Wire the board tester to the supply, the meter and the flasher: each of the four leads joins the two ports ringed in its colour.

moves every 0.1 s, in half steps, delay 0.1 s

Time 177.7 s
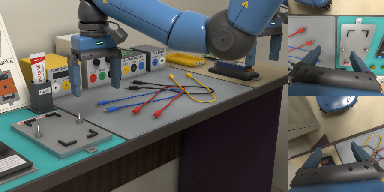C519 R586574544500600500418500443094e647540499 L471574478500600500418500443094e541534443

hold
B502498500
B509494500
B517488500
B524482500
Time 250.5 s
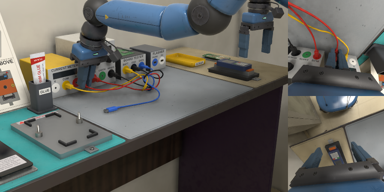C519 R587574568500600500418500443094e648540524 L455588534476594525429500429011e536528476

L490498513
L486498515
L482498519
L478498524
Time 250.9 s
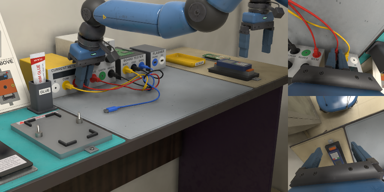C519 R587574568500600500418500443094e648540524 L453588536477594525429501430011e533525478

L475498526
L475500526
L478500521
hold
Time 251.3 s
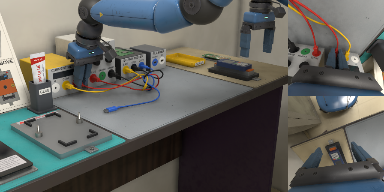C519 R587573567500600500418500443094e648540524 L452588537478595524429501430011e530523480

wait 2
L478500524
L476500525
L475500526
L473500528
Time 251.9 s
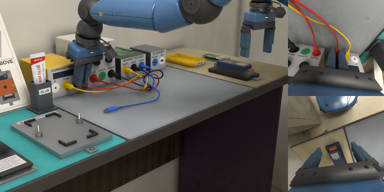C519 R588573567500600500418500443094e648540524 L452588537478595523429501430011e530522481

hold
hold
hold
hold
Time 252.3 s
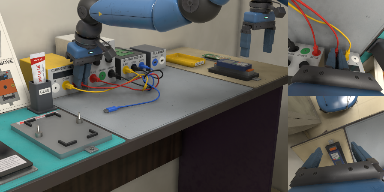C519 R587573567500600500418500443094e648540524 L451588537478595523429501430011e529522481

L481500522
L485500516
L493500510
L498500504
L503500500
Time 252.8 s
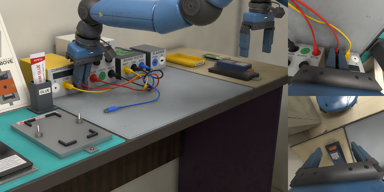C519 R587574568500600500418500443094e648540524 L451588537476594524429500430011e532525479

L506500498
hold
hold
L506498498500500500513
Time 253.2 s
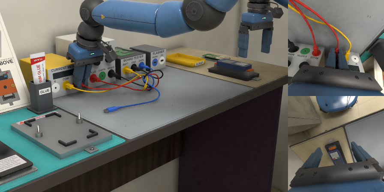C519 R586574569500600500418500443094e648540524 L451588537475593526429500430011e533526479

hold
hold
hold
L503498498
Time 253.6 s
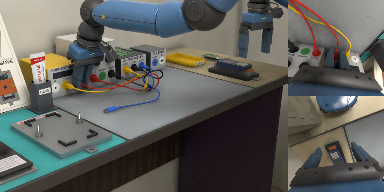C519 R587574568500600500418500443094e648540524 L452588537475593525429500430024e533526478

hold
hold
hold
hold
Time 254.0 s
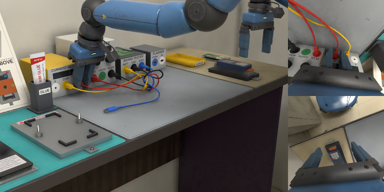C519 R587574568500600500418500443094e648540524 L452588537475593526429500430024e534526478

L503494498
L507486492
L514478485501498502500
L519472478501492502500
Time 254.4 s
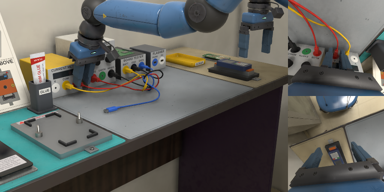C519 R587574568500600500418500443094e648540524 L453586536475593526429500430024e536528476

L526472471501478502500
L530478463501464502511
L532490456501448502500
L536498451502434503500
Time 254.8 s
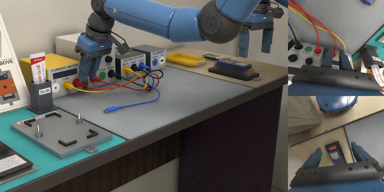C519 R587574568500600500418500443094e648540524 L459581529469593521445500416024e545534471

L537504450501428504500
L539506448501426504500
L539506446499426506500
L539504446499426506500
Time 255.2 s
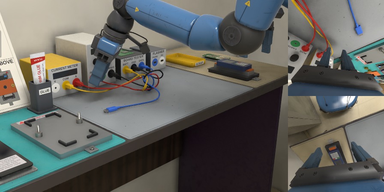C519 R587574568500600500418500443094e648540524 L468582517459591501497500400035e555538467

L539506448499428506500
L537508452498434504500
L530510463498448504500
L521514474500464503500
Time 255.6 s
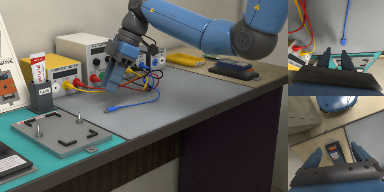C519 R587574568500600500418500443094e648540524 L476583506461590479547500412035e559540466

L512514486500480500500
L505510494
hold
L500502500500500500500
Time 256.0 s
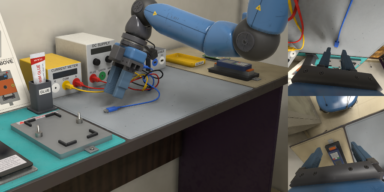C519 R587574568500600500418500443094e648540524 L479586504463589474558500419035e559540466

hold
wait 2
L500504500
L498512501
L500520503500498500500
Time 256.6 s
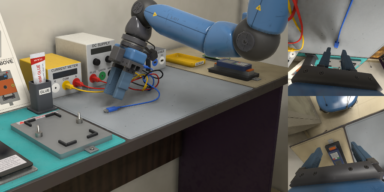C519 R587574568500600500418500443094e648540524 L478587504463589474558500419035e559540466

L500526503
L500526500
L500522500
L502516499
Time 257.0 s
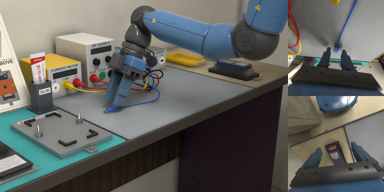C519 R587574568500600500418500443094e648540524 L478592504464589474559500419035e559540466

L500510500
hold
hold
L502500499500500500465
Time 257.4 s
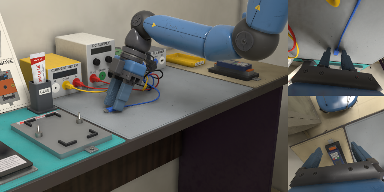C519 R587574568500600500418500443094e648540524 L478594504464589474559500419035e559540466

hold
hold
L500498500
hold
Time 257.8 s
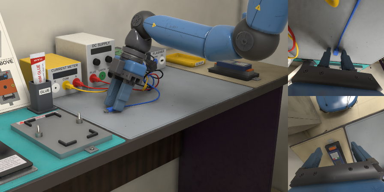C519 R587574568500600500418500443094e648540524 L478594504464589474559500419019e559540466

hold
hold
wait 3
L500492500
L500482500
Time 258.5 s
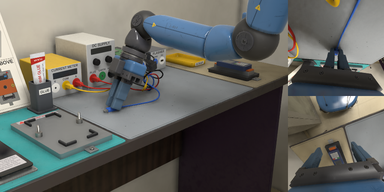C519 R587574568500600500418500443094e648540524 L478594504464589474559500419015e559540466

L500466500
L502454503
L509452518498508501500
L516456538498518501500
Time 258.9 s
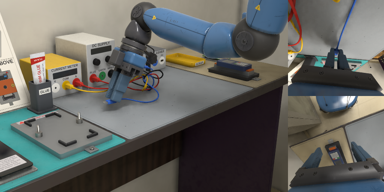C519 R587574568500600500418500443094e648540524 L479586505463589474558500419015e559540466

L528468561500530500500
L538482584500540497500
L543494598499546498500
L545498604500550500500
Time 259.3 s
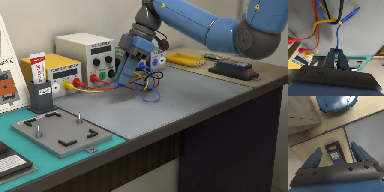C519 R587574568500600500418500443094e648540524 L485580520458589483536500407015e561539470

L549498606502552499500
L550498607502550499500
L550498607502550499500
L550498607502550499500
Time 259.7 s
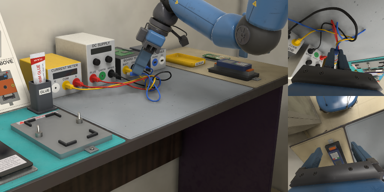C519 R587574568500600500418500443094e648540524 L496580544455589500498499400015e562538476

L550496607502552499500
L552496606502552499500
L552498606500550500500
L551500604500550500500
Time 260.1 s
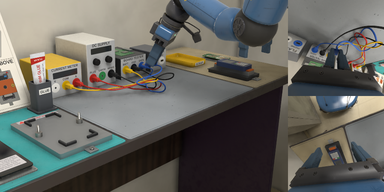C519 R587574568500600500418500443094e648540524 L507580568459589518459500409015e562534486

L546504595502546499500
L536510581502538499500
L520520560502526499500
L507528542502516499500
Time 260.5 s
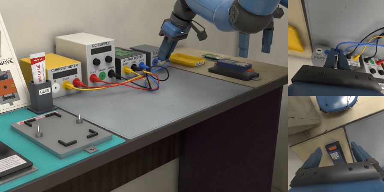C519 R587574568500600500418500443094e648540524 L515581588467589530433500426015e561528496

L496528525
L491522514
L492512509500500500500
L495504504
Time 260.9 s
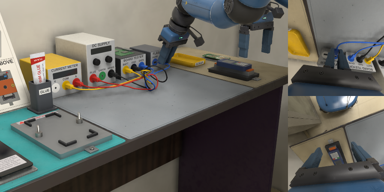C519 R587574568500600500418500443094e648540524 L514587594469589532429500430015e560525500

hold
L500498500
hold
hold
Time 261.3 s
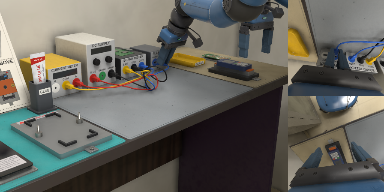C519 R587574568500600500418500443094e648540524 L514587594468589532429500430015e559525501

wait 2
L497500502501500502500
L495500504
L492500506
L488500511
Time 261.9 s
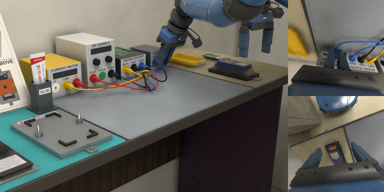C519 R587574568500600500418500443094e648540524 L513587595468589532429500430015e559524502

L485498516
L482498519501500502500
L480498520
L482498519
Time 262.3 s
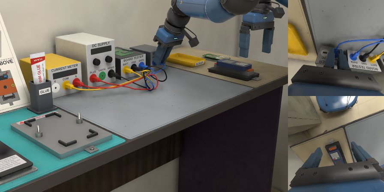C519 R587573568500600500418500443094e648540524 L511587597468590531429499430015e557520505

L480498520
hold
hold
L485498516
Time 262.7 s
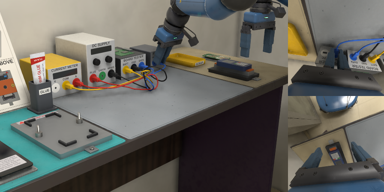C519 R587573568500600500418500443094e648540524 L511587597469590530429499430015e556519506

L488498511
L495498506
L498498501
L503498498
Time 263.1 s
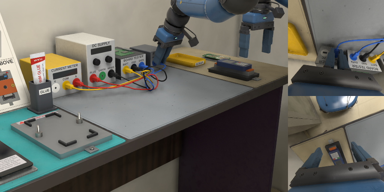C519 R587574568500600500418500443094e648540524 L511588597468589532429500430015e557522504

L504498495
hold
L504498495
hold
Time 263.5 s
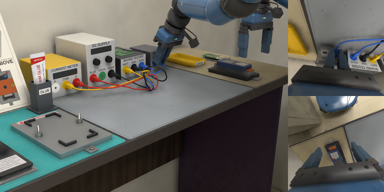C519 R586574569500600500418500443094e648540524 L511588597467589533429500430015e558523503

hold
L505498494499500498513
hold
hold
hold
